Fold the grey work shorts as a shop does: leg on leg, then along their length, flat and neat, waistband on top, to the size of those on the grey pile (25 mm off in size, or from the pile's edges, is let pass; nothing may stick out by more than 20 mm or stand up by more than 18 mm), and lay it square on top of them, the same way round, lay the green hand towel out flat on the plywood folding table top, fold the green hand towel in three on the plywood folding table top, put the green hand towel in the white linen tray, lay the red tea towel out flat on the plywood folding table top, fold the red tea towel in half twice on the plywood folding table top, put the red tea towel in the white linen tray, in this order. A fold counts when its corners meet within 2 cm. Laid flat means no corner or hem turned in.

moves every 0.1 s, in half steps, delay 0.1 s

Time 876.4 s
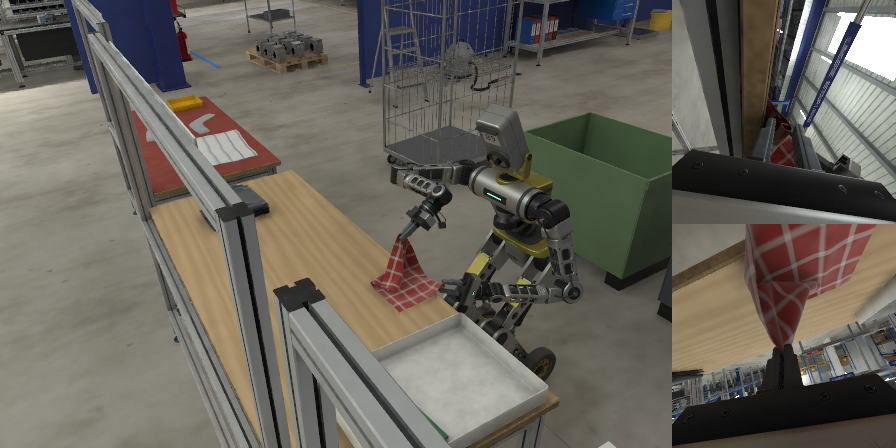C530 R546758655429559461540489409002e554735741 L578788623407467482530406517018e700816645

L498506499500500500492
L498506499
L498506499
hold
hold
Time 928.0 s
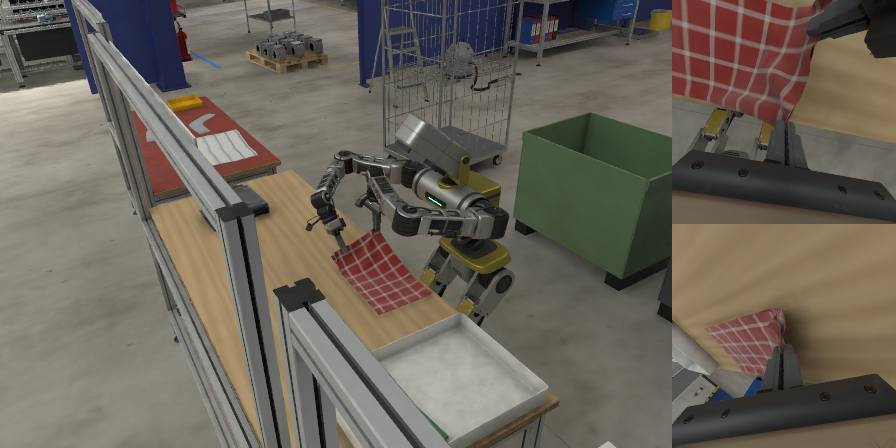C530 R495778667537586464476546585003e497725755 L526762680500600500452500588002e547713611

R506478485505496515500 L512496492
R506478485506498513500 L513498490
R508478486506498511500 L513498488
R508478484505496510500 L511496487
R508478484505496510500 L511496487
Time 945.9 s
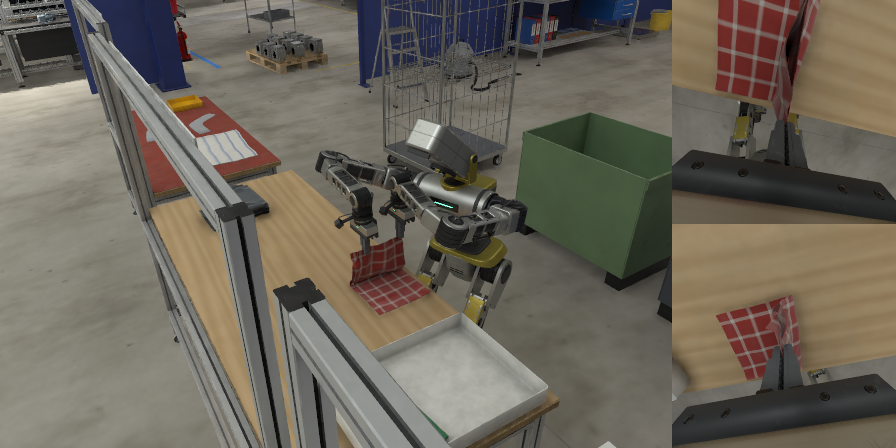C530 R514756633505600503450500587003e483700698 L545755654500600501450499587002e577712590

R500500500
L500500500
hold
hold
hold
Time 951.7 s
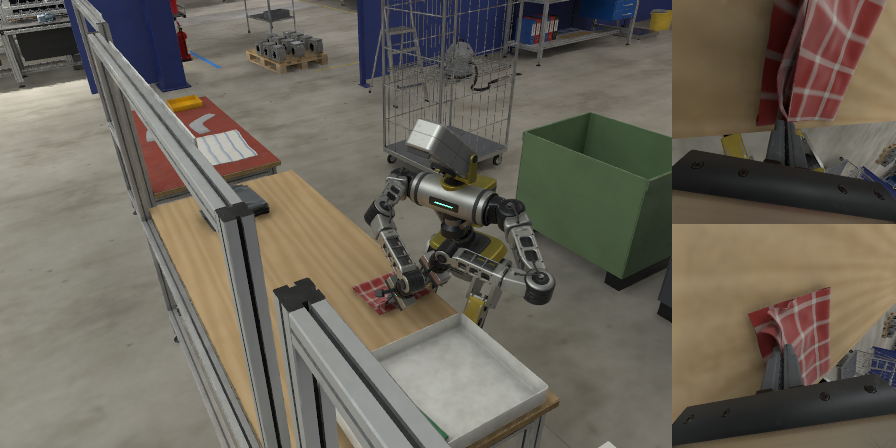C530 R532786604473577558458436564003e526722638 L564786625475587543457450575002e638746562

R501510498 L503510497
R500510500 L504510498
R498510499 L504510498
R498510499 L503510497501500498500
R500510500 L503510497
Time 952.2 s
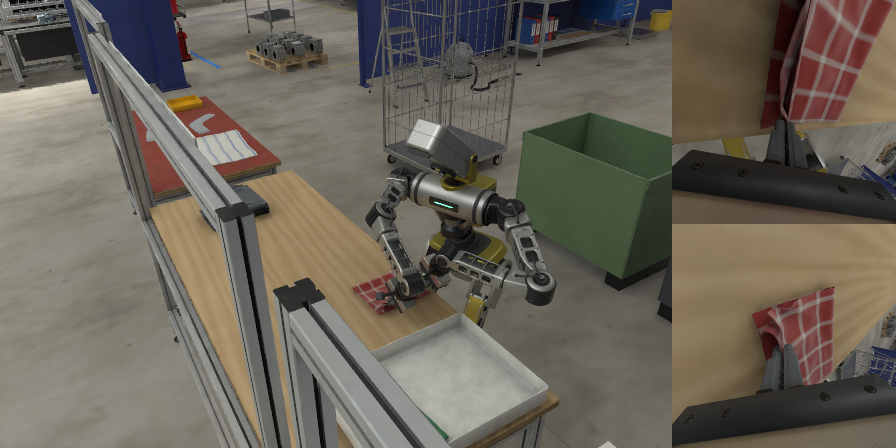C530 R532789604473576559458436564003e528724637 L564788624475587544457450575002e639747562

R500508500 L503510497
R500506500 L503508497
hold
R500500500
hold
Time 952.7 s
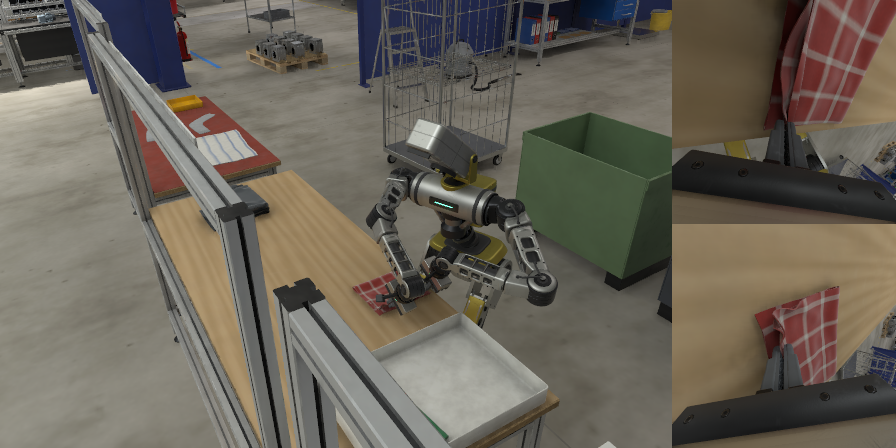C530 R532790604473576559458436564003e528725637 L565790624476586544457450575003e640747563

R500498500500500500510 L500502500500500500513
R499498502 L499500502499500502500
R499496504 L497496503
R499496504 L496494505497498500500
R499496504 L496494505
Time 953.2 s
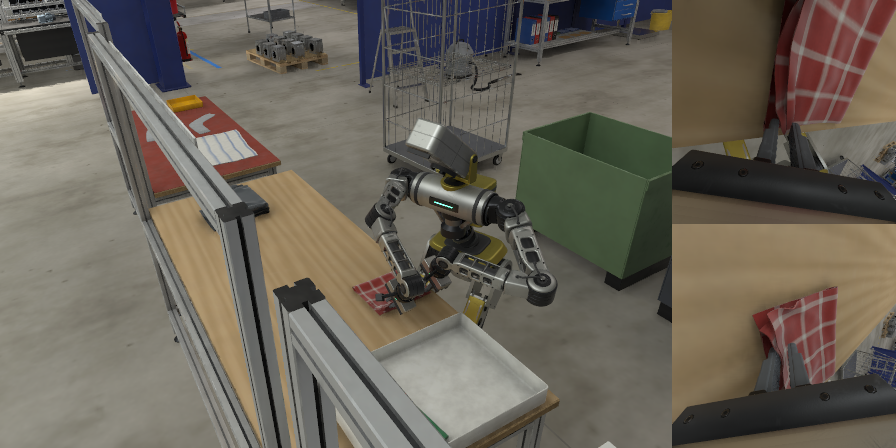C530 R532790604473576559458436564013e527725637 L564790624475586544457450575016e640747563

L497496503500500500500
R498500499 L500498500
R494500495497498500500 L504500493
R488500490 L508500488498500499500
R486498485497500500500 L507498485
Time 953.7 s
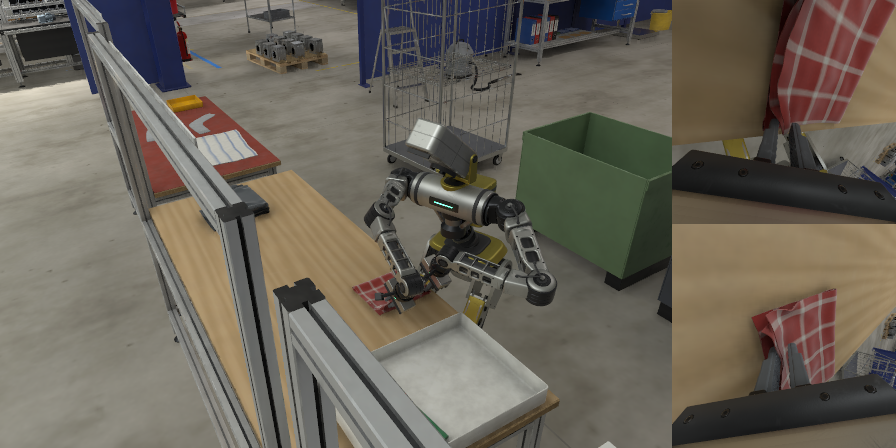C530 R531789604472577558458436564013e526724637 L565789624475587543457450575016e639747563

R489500485496502502500 L509498484497500500500
R489500485494500500500 L509498484496500499500
R487500484494500498500 L509498487494500498500
R489500482493500496500 L506498487495500496500
R494502482493500496500 L507498485495500496500
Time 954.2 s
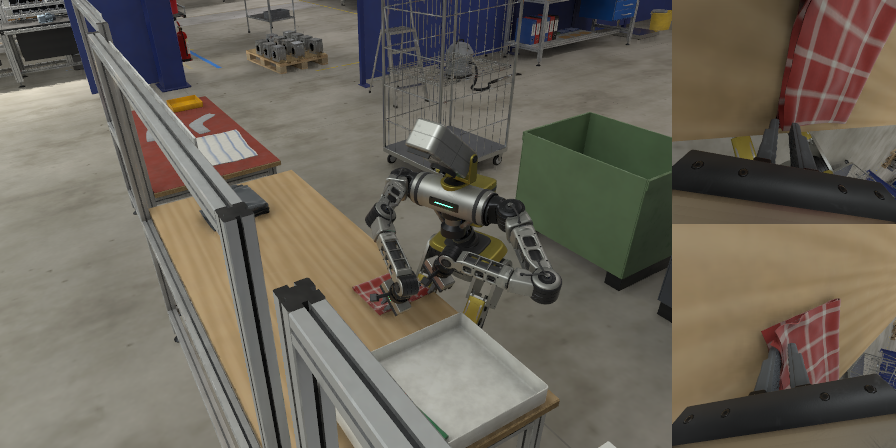C530 R528789600473580554458440568013e527725637 L567789620476589540456454577016e642745562

R497500479491500495500 L507498485494500498500
R501498480490500494500 L509498487493500496500
R503498479490500494500 L507496485494500495500
R504498480491502495500 L507496485495500496500
R507496482490502494500 L507494485493500496500
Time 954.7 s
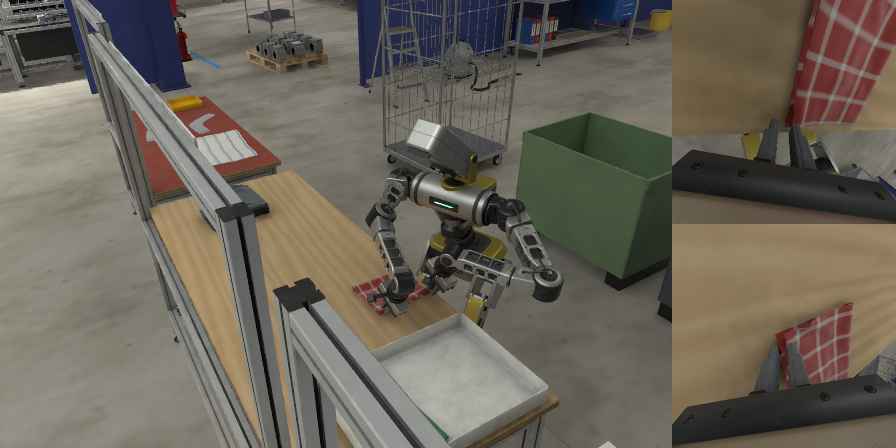C530 R527789595477585548455447572013e528724637 L569788616479591535455459579016e643743562

R507492485488500492500 L506490487491500495500
R505486488491500495500 L504486490491500495500
R505484491493500496500 L502486494491500495500
R504482495494500498500 L501486496493500496500
R501482498497500497500 L501486496494500498500
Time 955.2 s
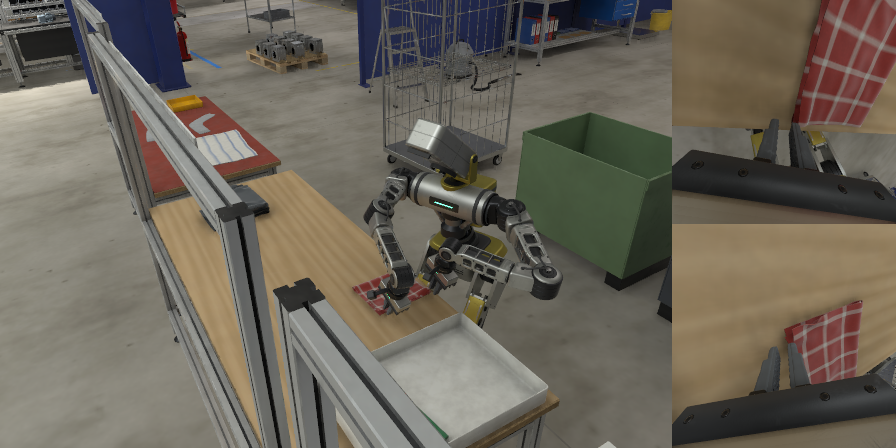C530 R529786591482590540453457577013e526722638 L570785613484595527453468582016e641740561

R504482498497500497500 L501486496495500496500
R506482500497500497500 L501486498495500496500
R503482500497500497500 L500484497494500498500
R503482500496502499500 L500486497
L500492500498500499500
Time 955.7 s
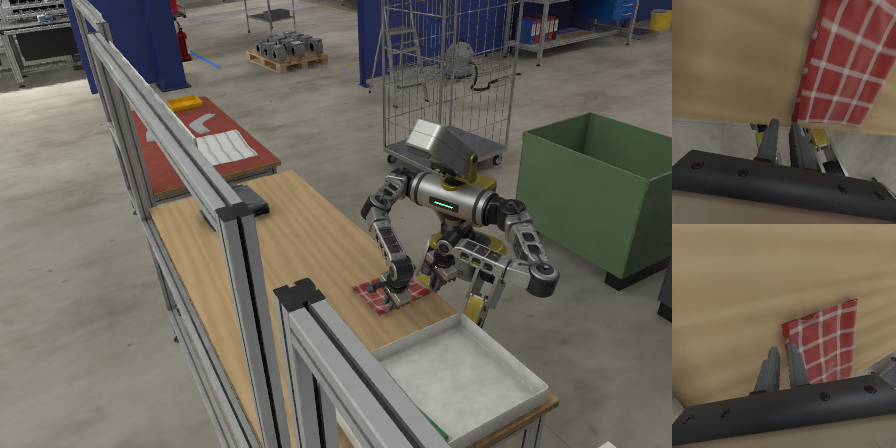C530 R530781590484592537452460578013e523718639 L571780612486596523452474584016e638737560

hold
R500500500
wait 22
R496500502 L497500500500502500500 B500500502
R495500503 L496500502 B500500506
R493500505500502500500 L496500502 B500500511
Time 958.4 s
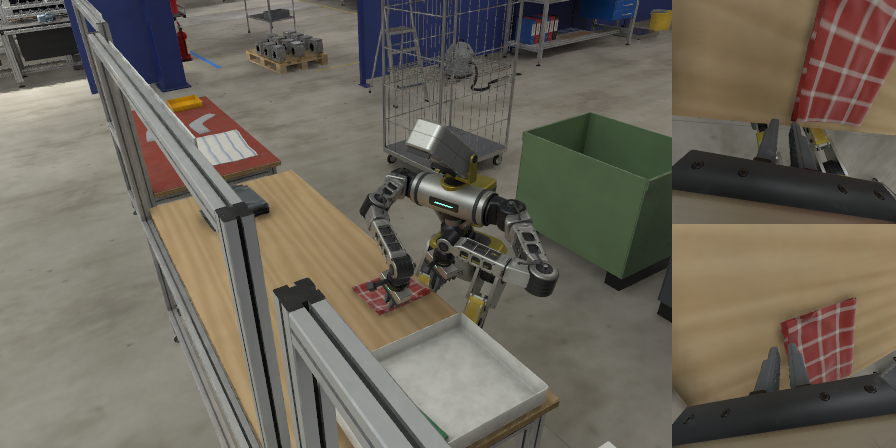C530 R530780590484592536452461579013e523716640 L571780612487597522452474584016e638737560

R492500506500504500500 L495500503500502500500 B500500515
R489500509500504500500 L492500503500504500500 B500500517
R486500512500504500500 L487500505500506500500 B500500518
R481500515500506500500 L486500506500506500500 B500500519
R479500516500506500500 L485500507500506500500e479494499 B500500520
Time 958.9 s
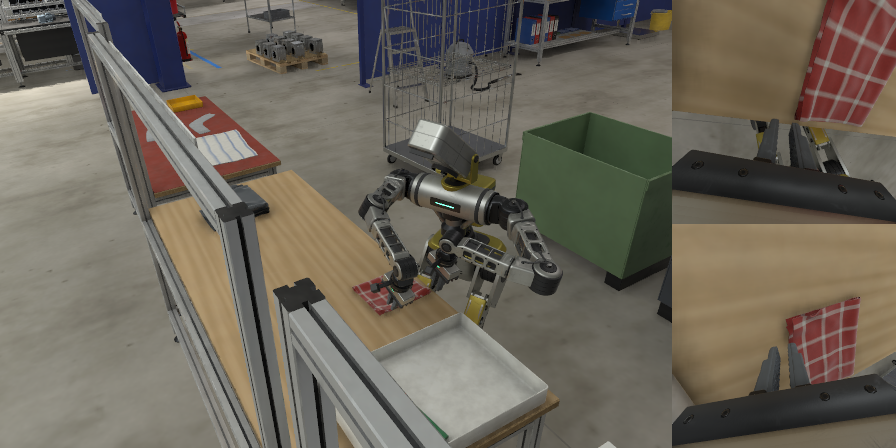C530 R533780589483592536450461577013e521716637 L572780611486597522450474583016e641737562

R480500517500506500500 L484500507500506500500 B500500519
R481500515500506500500 L484500507500506500500 B500500516
R478500515501506499500 L484500507500506500500 B500500512
R481500515501506499500 L487500507500506500500 B500500509
R487500512500506500500 L490500507500506500500
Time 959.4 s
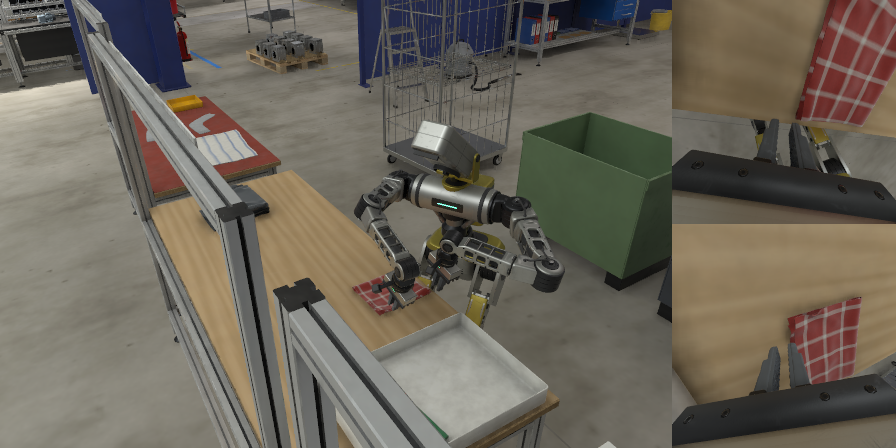C530 R533780588483592536450461577013e517714635 L572780611486597522450474582016e643737565

R488500508 L491500502
R490500506500502500500 L491500502500502500500
R493500507500502500500
R496498504500502500500 L499500501
hold
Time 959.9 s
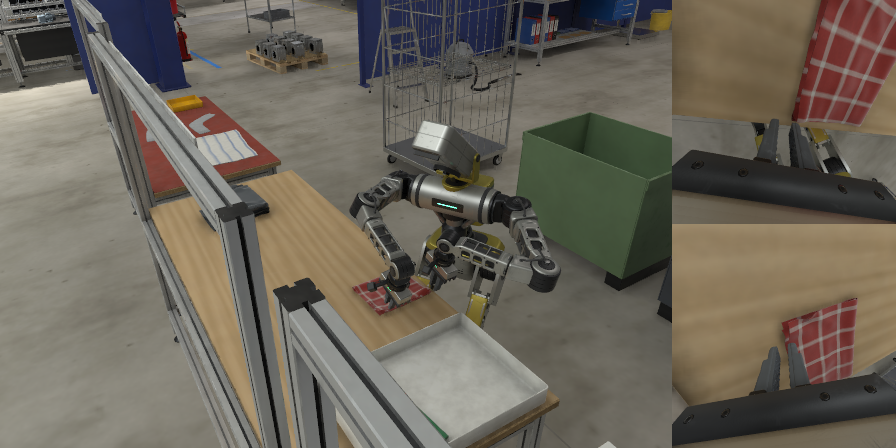C530 R530780590484592536452461579013e514713636 L571780612487597522452474584016e641737565

R500500500
hold
hold
R494506500503500503500
R492510499507500507503
R489514499509500508500
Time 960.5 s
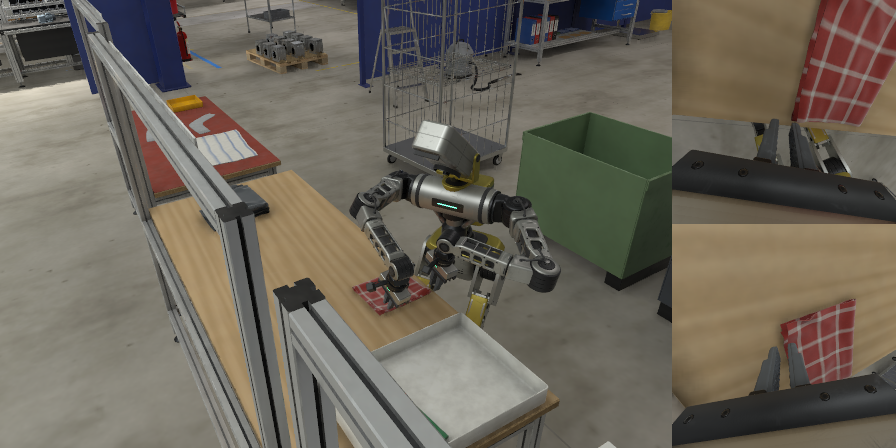C530 R529781590483591538453459578013e514713636 L571780612487597522452474584016e641737565

R489514499509500508500
R487514501508500509500
R489512502508498509504
R490512504511498509500
R489514502511500509500
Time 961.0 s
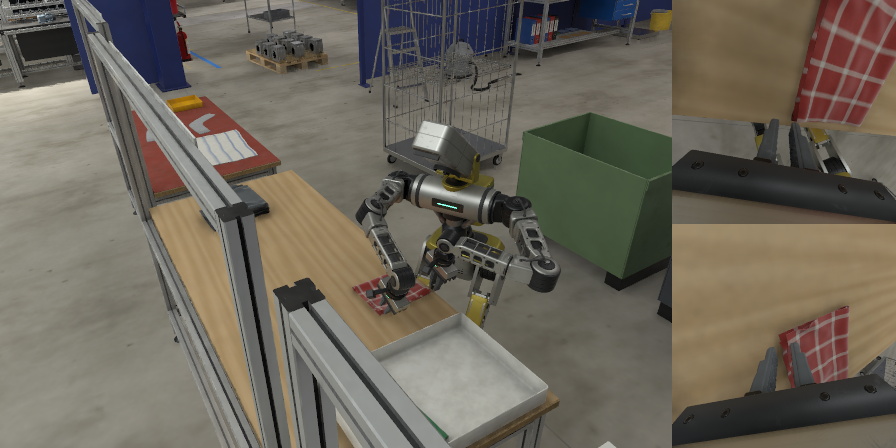C530 R526784591476586545456449574020e519718633 L571780612487597522452474584016e641737565

R487514503511500509500
R488514505511500509500
R491512505509500508500
R491512508509500508500
R490508509511500506500
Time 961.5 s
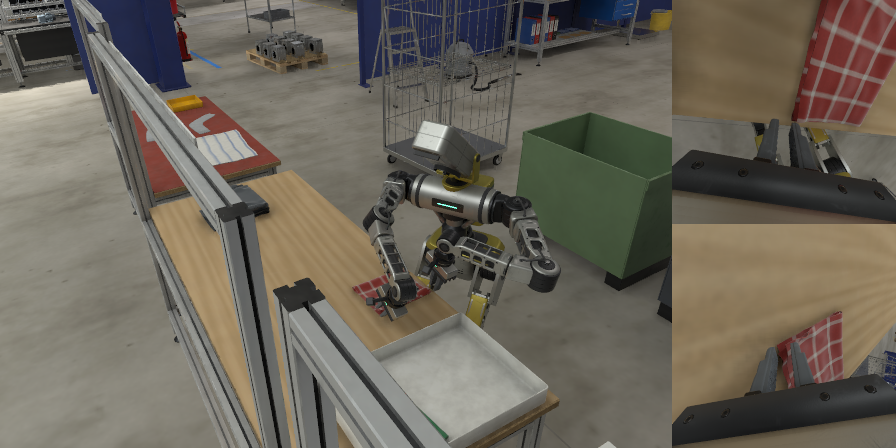C530 R523788592469578554461438568020e525724630 L571780612487597522452474584016e641737565

R491506511510500505500
R491504514
R491502514501500501500
R494500508
hold
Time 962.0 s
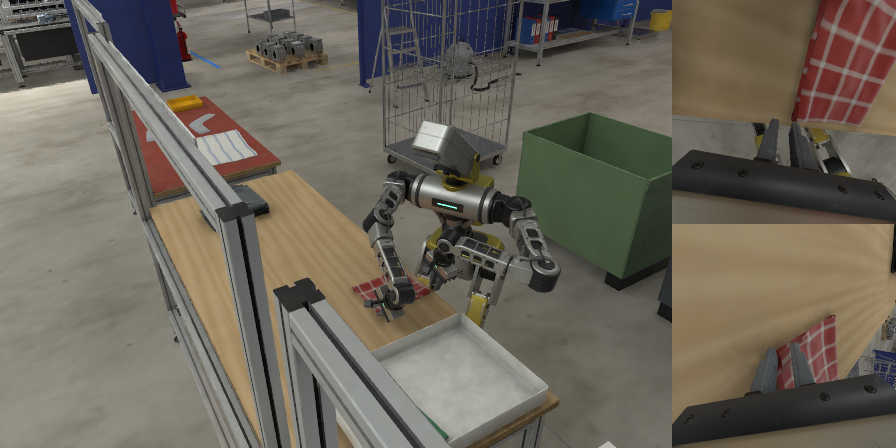C530 R521789595467574558463433564020e525725630 L571780612487597522452474584016e641737565

hold
hold
R500500506
R498500510
hold
R500500500500500500494
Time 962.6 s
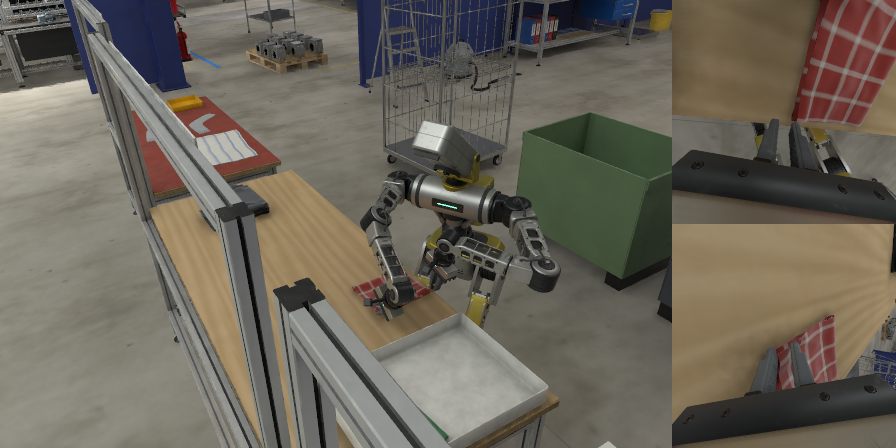C530 R520789597467574558463433565020e523724631 L571780612487597522452474584016e641737565

R500502497
R500502497500500500491
R502502496
R503504497500500500492
R503504497
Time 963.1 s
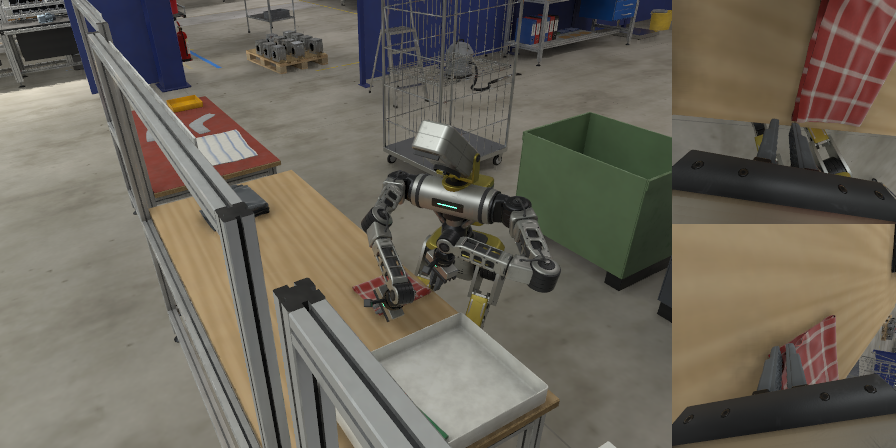C530 R521790596467574558463433565002e524725630 L571780612487597522452474584016e641737565

R502504496
hold
R501500499
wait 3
R501500499
R504500499
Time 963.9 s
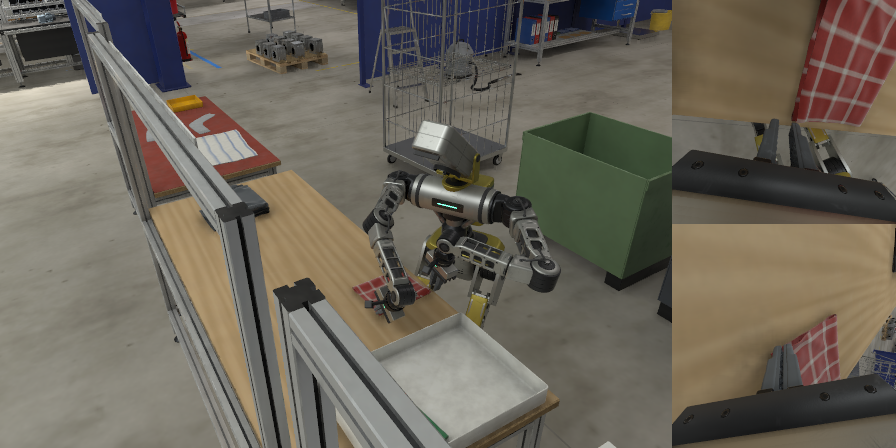C530 R521790595467574558463433565002e525726630 L571780612487597522452474584016e641737565

R506500500
R506498500
R504498499
R504498499501498499500
R506498500
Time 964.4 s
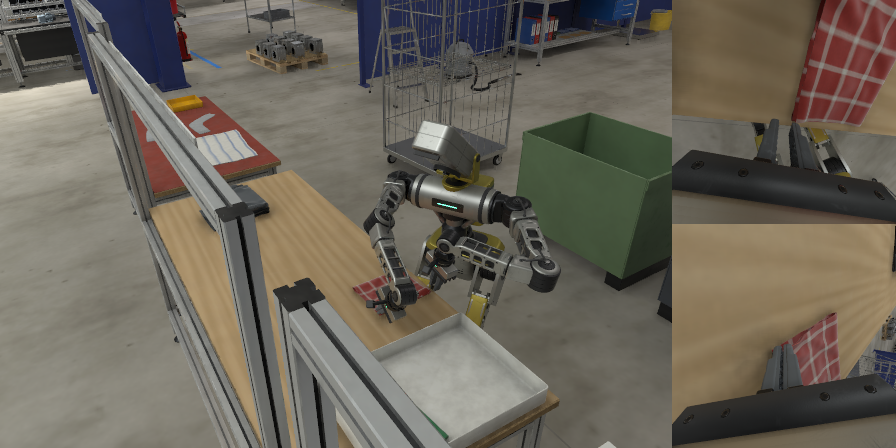C530 R522790595467574558463433565002e526726630 L571780612487597522452474584016e641737565

R506500500500500500500
R504500499
R501500499
hold
hold
R497498503500500500511
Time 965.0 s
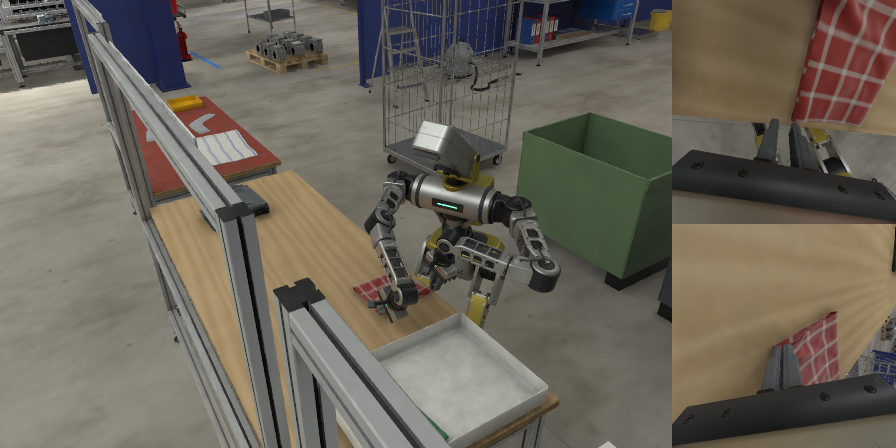C530 R523790595467574558462433564002e526726630 L571780612487597522452474584016e641737565

R497498505
R498496504
R497496503
hold
R500500500
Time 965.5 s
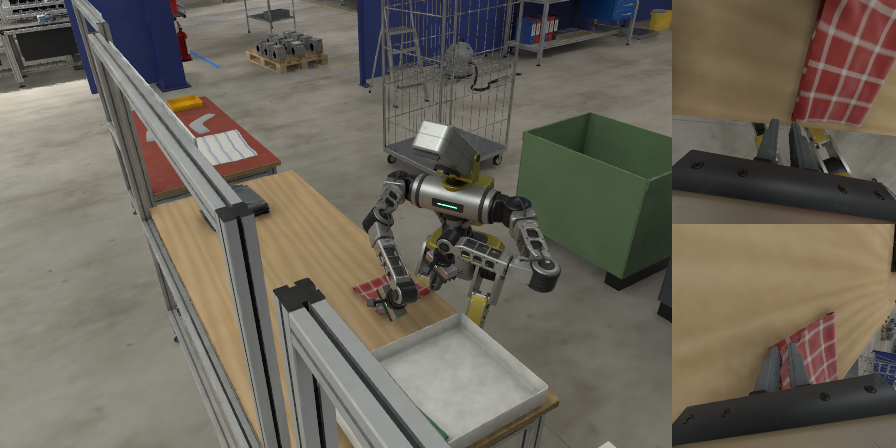C530 R523789596467574558462433564013e525725630 L571780612487597522452474584016e641737565

R503502492496500498500
R507502483490500495500
R510498481485500492500
R511494482484500491500
R509490486485500489500
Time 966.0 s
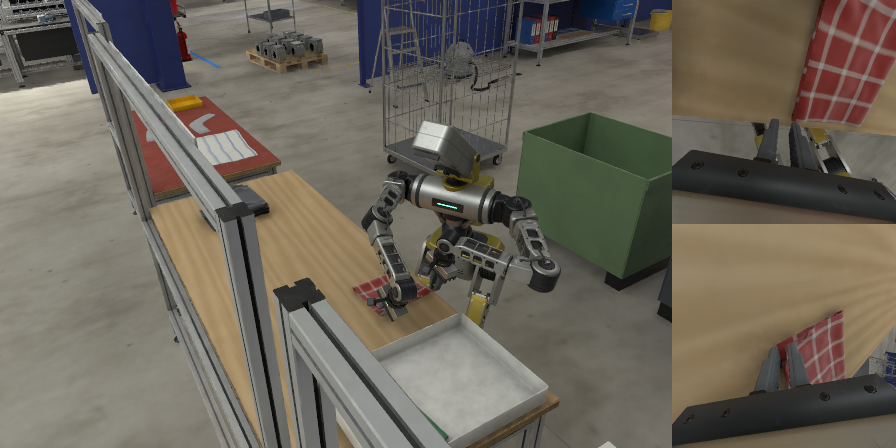C530 R524789592470580551460441570013e524724630 L571780612487597522452474584016e641737565

R510488491484502488500
R512486495487502488500
R510484499491500490503
R511484501493500493500
R511484501493500493500
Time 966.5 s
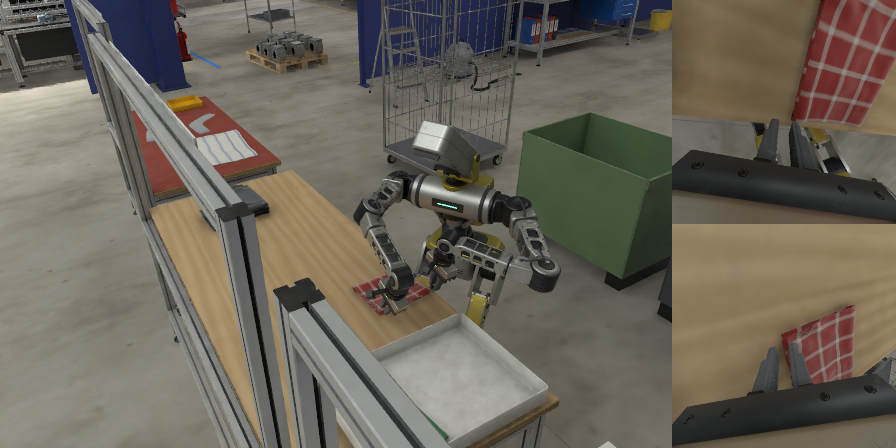C530 R527785591479589541455454576016e517718634 L571780612487597522452474584016e641737565

R510484502493500493500
R510484502495500494500
R511484503495500494500
R511486503495500494500
R504490502
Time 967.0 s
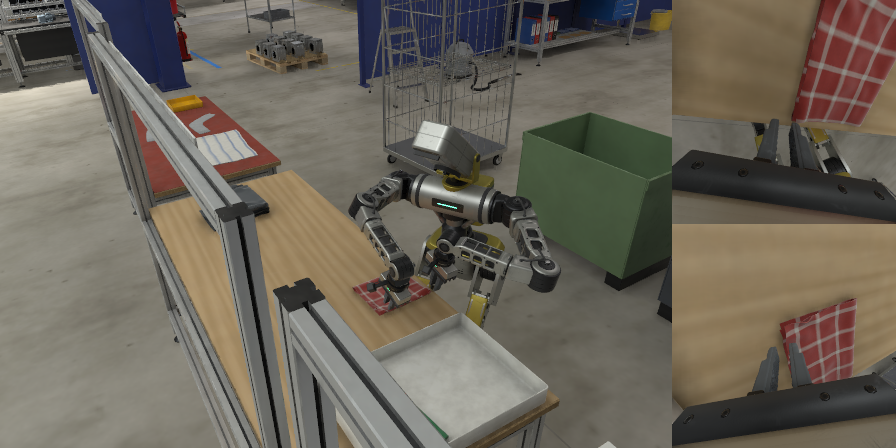C530 R530781591484592536452461579016e513714636 L571780612487597522452474584016e641737565

hold
hold
hold
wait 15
R502494511494512500510 L502490487503486497500
R504490523490524501520 L503480476504470496503
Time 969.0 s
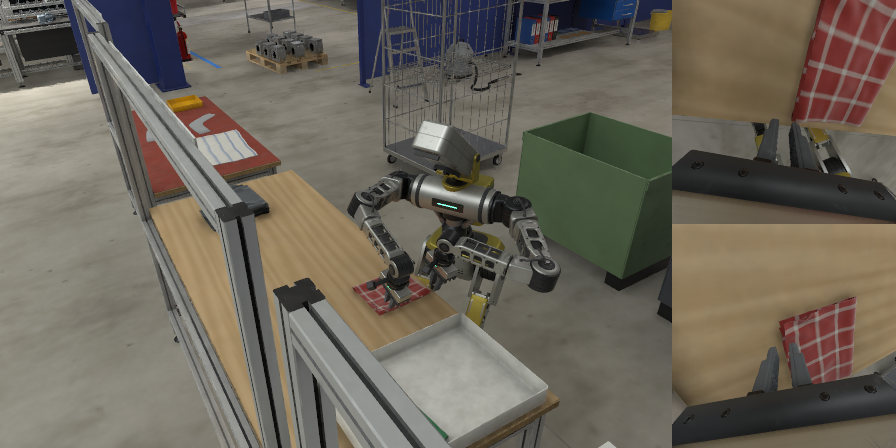C530 R531780591485592535452462579016e512713637 L571780612487597522452474584016e641737565

R505488527489528502500 L503478473505464493500
R505490527490528501510 L503480473505464493500
R503492527490528501500 L503480473506466495500
R503494527490528501510 L504480475506466495504
R505496527490528501500 L503480476505464493500
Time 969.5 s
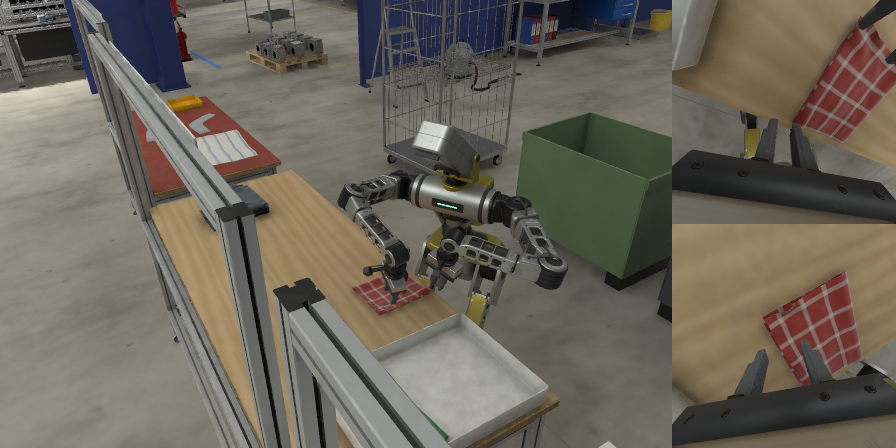C530 R532777598492596528474470592046e503708645 L572774605485596523427474563019e646734565

R507498529490526501510 L502482475505464493500
R505500530490526501500 L501482477505466493500
R505500530490528501508e480480531 L500484479505466493503
R505500530490528501500 L500484479506466495500
R507502532490528501508 L500484479506466495500
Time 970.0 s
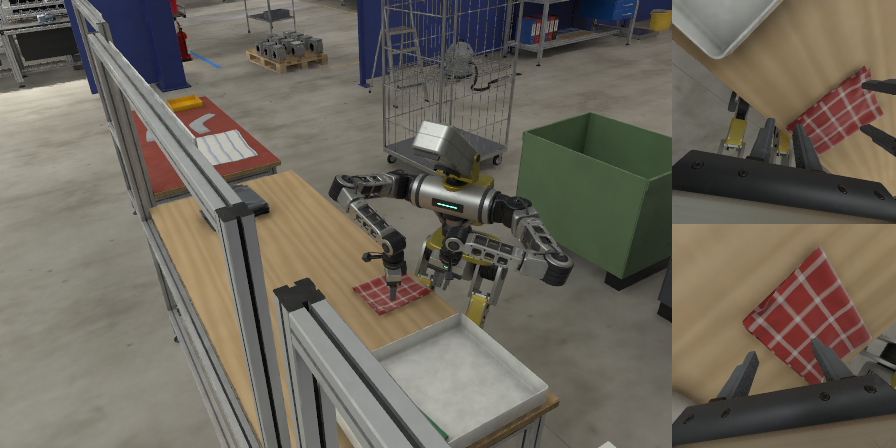C530 R533777606497598520499480598074e496703653 L572769598483596522409477533026e648731565

R508508536490530501500 L498484480505466493500
R508512539489532502507 L498486480505466493503
R508516539489532502500 L498486480506466495500e508484501
R508520539489530502508 L497488481506466495500
R508524533487530501500 L498488483505466493500
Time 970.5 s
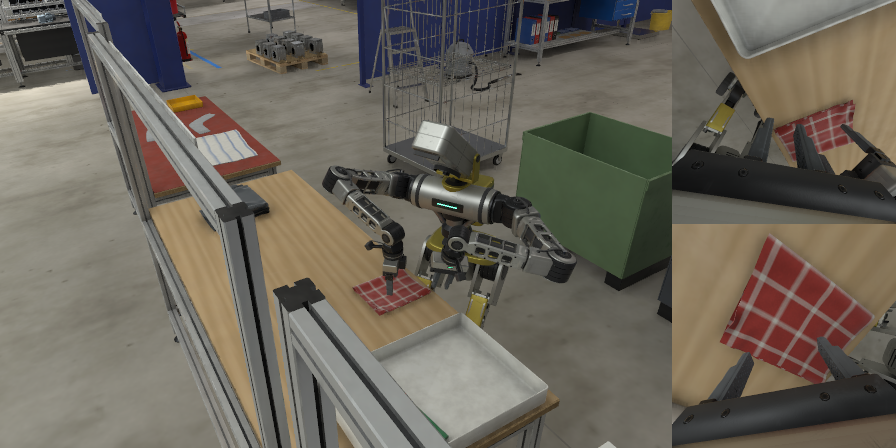C530 R536779616500600509528491595089e491699662 L572765592482596521402481500029e650728565

R506524524487530501503 L498488483505466493503
R502524514493524501500 L497488481503466495500
R502526506496514501500 L495488483505466493500
R501530501497506500500e512488489 L495490483506464495500
R500530500e522476483 L495492486504468496500
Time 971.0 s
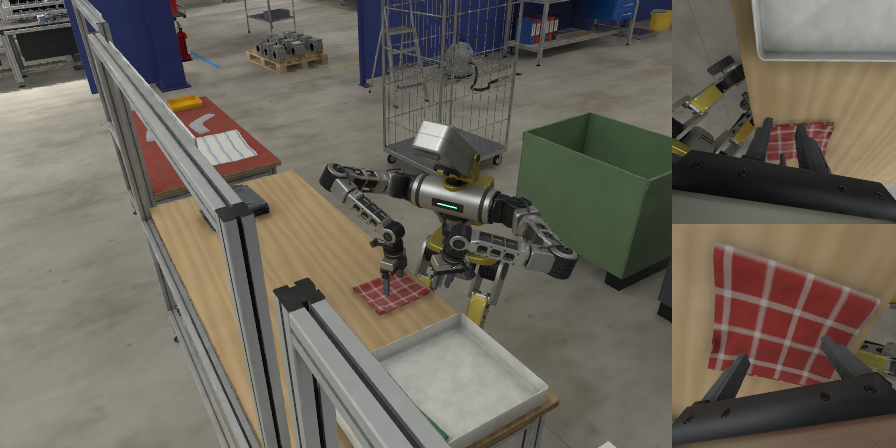C530 R537786622500600500550500587100e489699666 L571761587481596520406488467032e650726565

R500516500e516484488 L498494491503480497500
L499498499500494497503
L500500500
hold
hold
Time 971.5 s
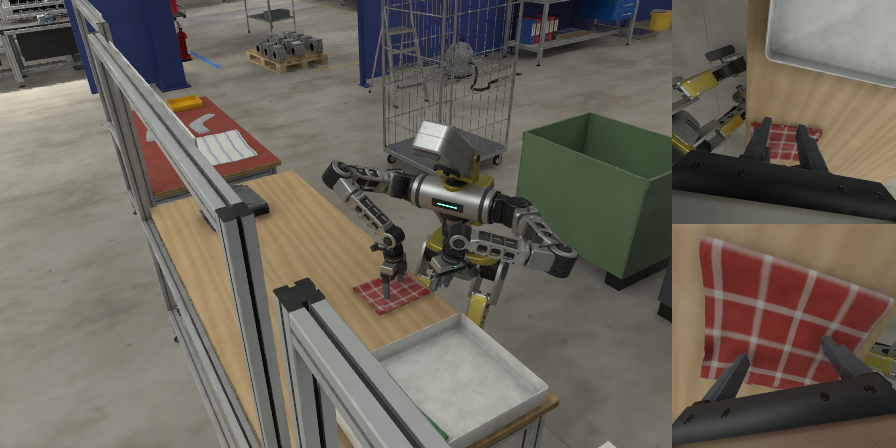C530 R537790622500600499550500586100e492696664 L570760585481596518412491453035e650725565

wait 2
R500504500
R500506500
R499508499e506496495
R499508499e507494493
R499508501501500501500e507494493
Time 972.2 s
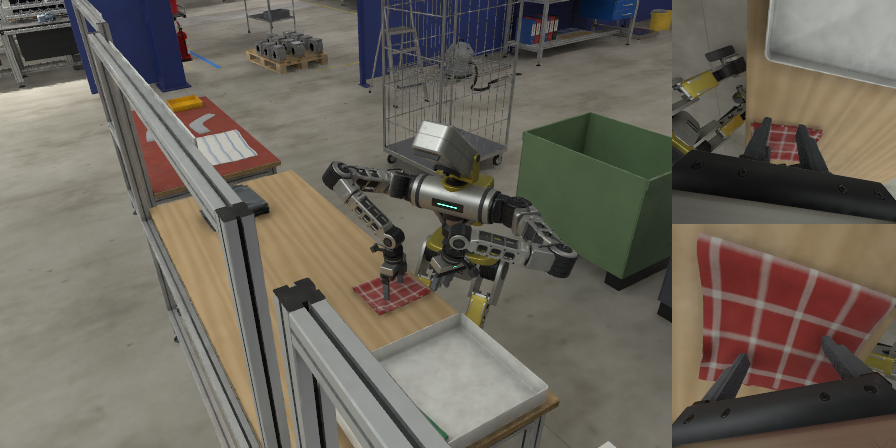C530 R537791622500600499550500586100e492696663 L570760585481596518412491453035e650725565

R499508501e505498493
R500506500e503500495
R500506500e504498496
R500508500e506498495
R500508500e506498495
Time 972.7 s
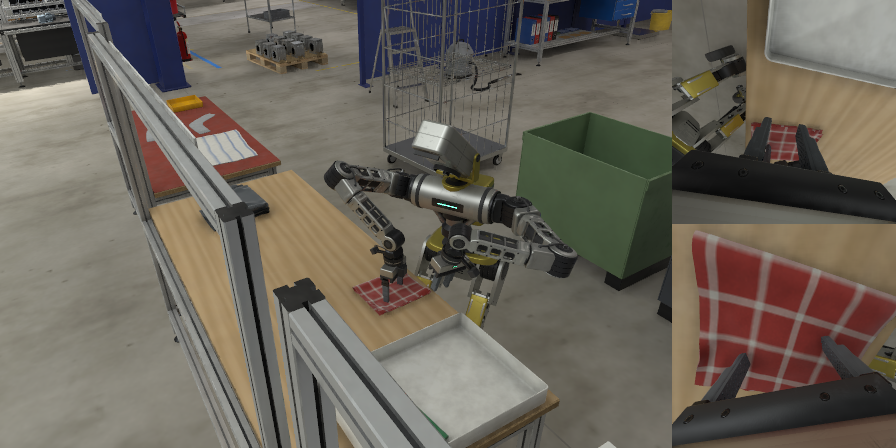C530 R537793622500600500551500586100e494695661 L570760585481596518412491453035e650725565

R500500500e499502501
hold
hold
L500500500
hold
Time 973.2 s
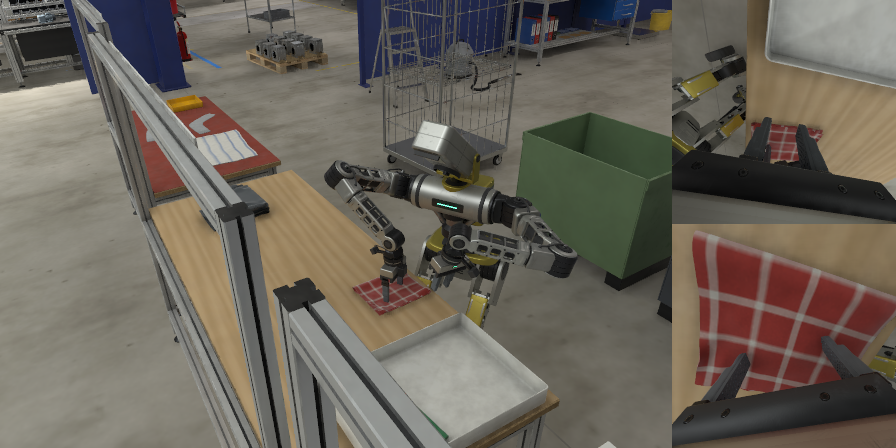C530 R537793622500600500550500586100e494695661 L570760585481596518412491453035e650725565

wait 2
R500504500
hold
R500504500
R500504500500496500500
R500504500500488500500
R500506500500484500500
R499506501500482500500
R499504501500480500500
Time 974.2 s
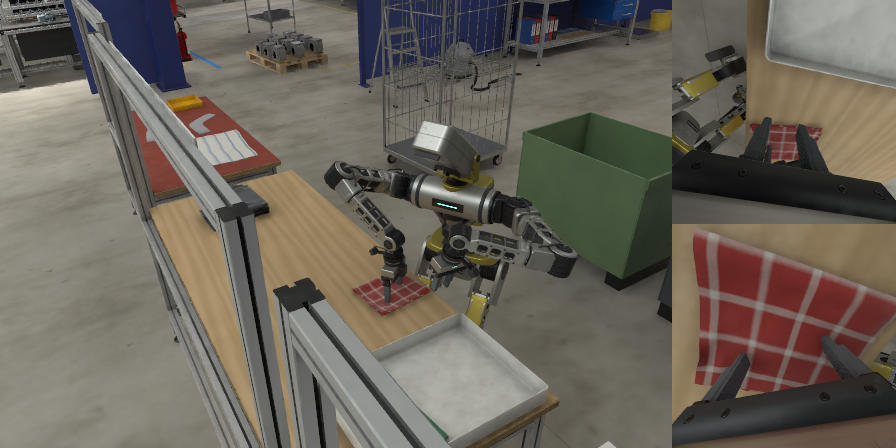C530 R537793622500600500543500590100e494696661 L570760585481596518412491453035e650725565

R499504501501480499500
R500506503500480500500
R500506503500480500500
R499506501500480500500
R497506503500480500500
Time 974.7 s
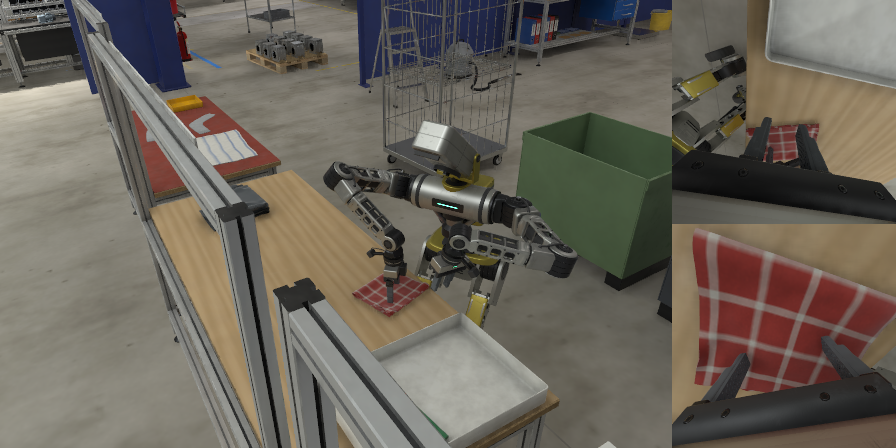C530 R537793622500600500527500596100e493697662 L570760585481596518412491453035e650725565

R499506501500480500500
R499504501500480500500
R499506501500480500500
R499506501500480500500
R500506503500480500500
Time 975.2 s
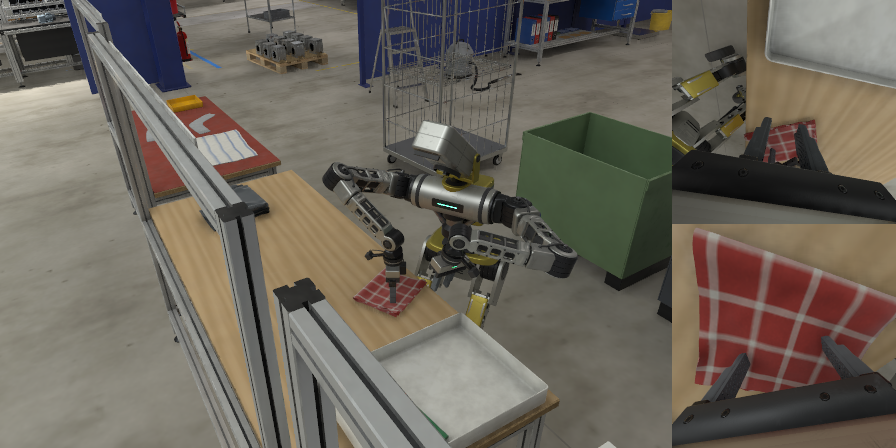C530 R537793622500600500508500600100e492697662 L570760585481596518412491453035e650725565

R500506503500480500500
R500506503500480500500
R499506501500480500500
R499506501500480500500
R498506504500480500500
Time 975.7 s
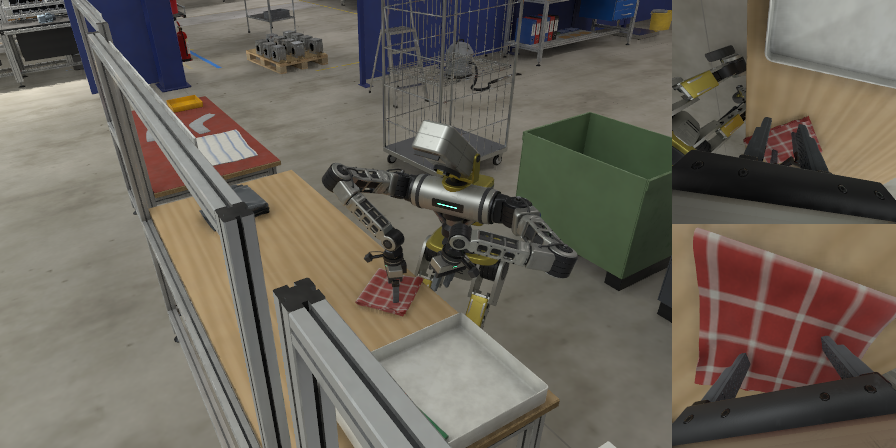C530 R537793623501600500490500600100e492698663 L570760585481596518412491453035e650725565

R498506504500480500500
R498506504500480500500
R500506503500484500500
hold
R499506501500496500500
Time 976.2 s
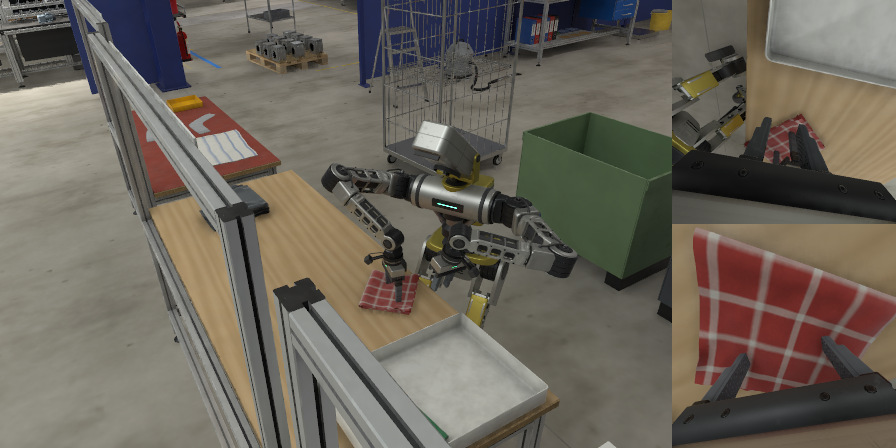C530 R537793623501600500475500597100e491699663 L570760585481596518412491453035e650725565

hold
hold
R499506501500498500500
R500506503500492500500
R502506506500484500500
R505506506501480501500
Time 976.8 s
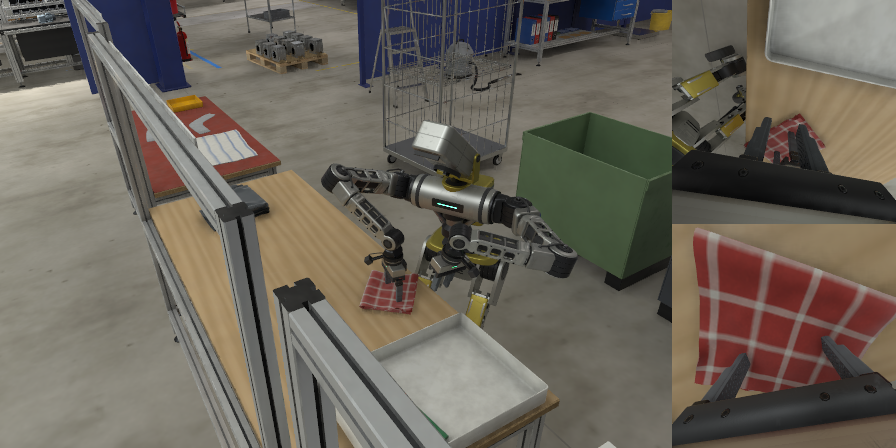C530 R537793623500600500471500596100e491699663 L570760585481596518412491453035e650725565

R505506506501478501500
R505506506500478500500
R507506507500480500500
R507506507500480500500
R507506507503480500500
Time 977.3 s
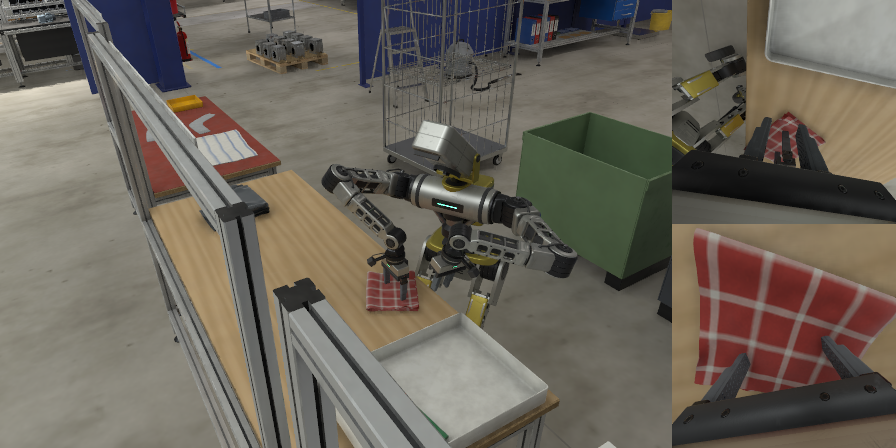C530 R538793625500600499454500589099e491699663 L570760585481596518412491453035e650725565

R508506509503480500500
R509506510500480500500
R512506511500480500500
R512506511503480500500
R513506512503480500500
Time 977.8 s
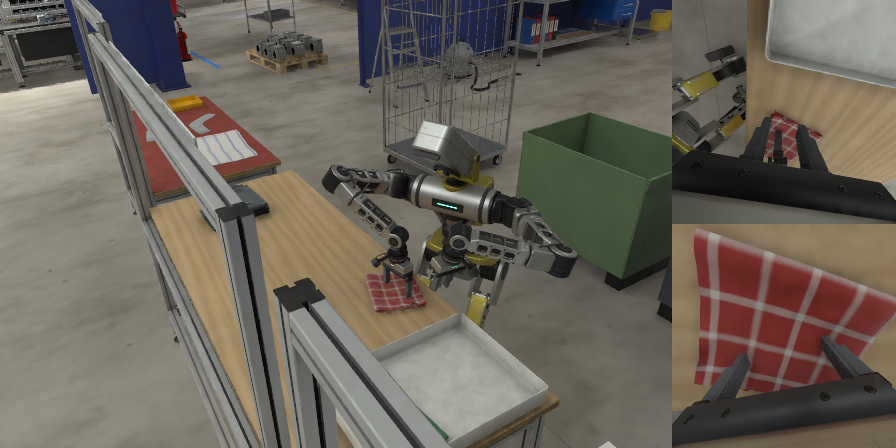C530 R541793626499600499439500579100e492699662 L570760585481596518412491453035e650725565

R513506512501480499500
R516506512501480499500
R516506512503480500500
R515506514503480500500
R516506515501480499500
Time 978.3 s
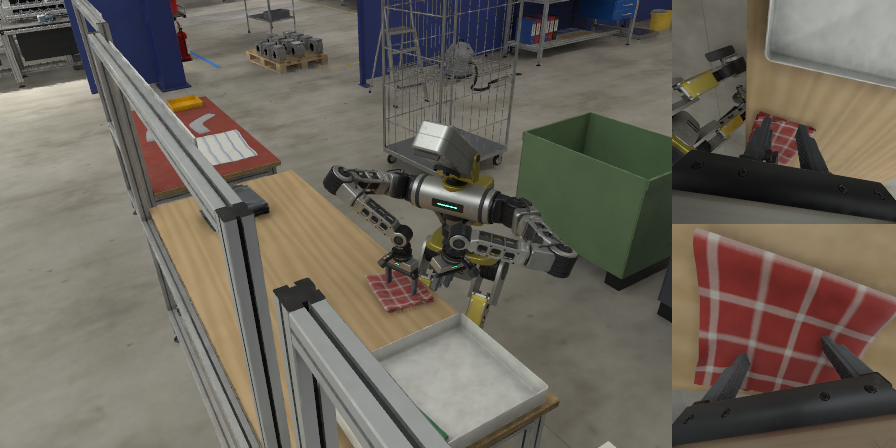C530 R545793629499600500425500566100e493699660 L570760585481596518412491453035e650725565

R516506515500480500500
R518506514501480501500
R518506514503484500500
R516506512501490499500
R518506514
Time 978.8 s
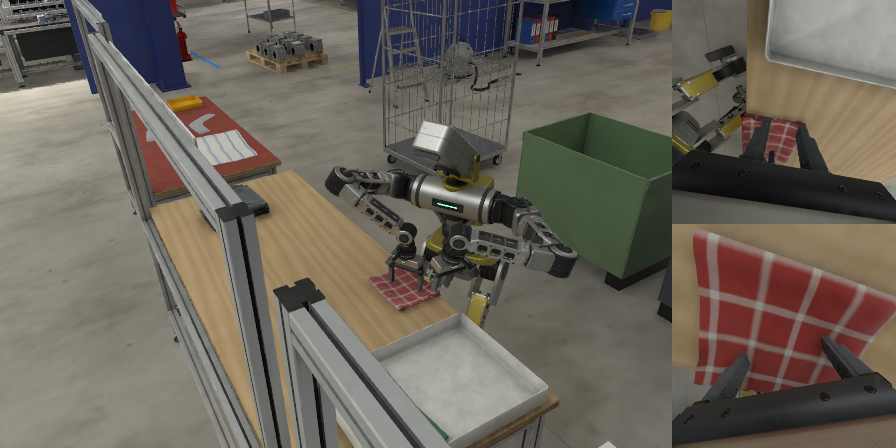C530 R549793632500600499415500553100e494699658 L570760585481596518412491453035e650725565

R519506512
R512506508
hold
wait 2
R503506503
R504506504
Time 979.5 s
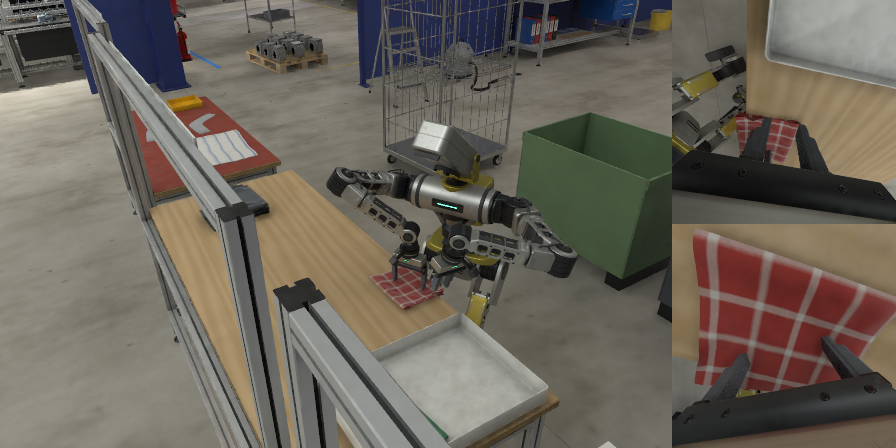C530 R552793633500600499415500552100e496699657 L570760585481596518412491453035e650725565

R505506506
R505504506
R507506505
R507506505
hold
